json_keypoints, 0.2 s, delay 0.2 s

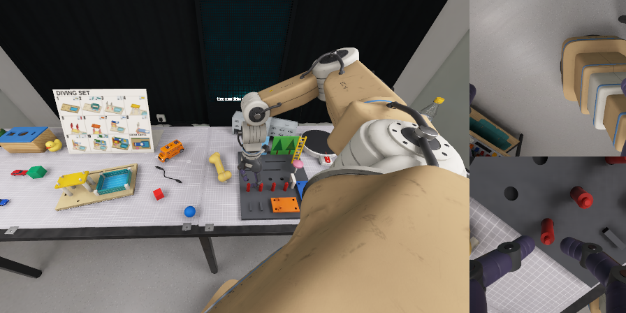R 300 -420 828, 0 0 -100, -99 15 0, 22, tips 0 -20 146, 0 19 146. L 404 355 1135, 0 0 -100, 0 -100 0, 126, tips 0 75 146, 0 -74 147. Base. Head -50 45. Camera 73 -63 1383, 45 -54 -71, -77 -64 0
{"right": {"points": [300.4, -419.1, 948.3, 320.6, -422.8, 828.3, 279.0, -416.4, 828.4], "thumb": [0.0, -19.8, 145.8], "index": [0.0, 18.9, 146.5]}, "left": {"points": [404.6, 355.2, 1255.4, 404.3, 282.2, 1135.4, 404.3, 428.3, 1135.5], "thumb": [0.0, 74.6, 146.0], "index": [0.0, -74.0, 146.6]}, "base": [0.0, 0.0, 0.000], "head": [-0.871, 0.784]}

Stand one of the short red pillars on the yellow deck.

{"right": {"points": [299.4, -418.8, 927.0, 320.6, -422.5, 807.1, 278.6, -415.9, 807.0], "thumb": [0.0, -19.9, 145.8], "index": [0.0, 19.2, 146.6]}, "left": {"points": [404.3, 355.3, 1255.5, 403.9, 282.2, 1135.6, 403.9, 428.3, 1135.5]}, "base": [-0.1, 0.0, 0.000], "head": [-0.868, 0.783]}
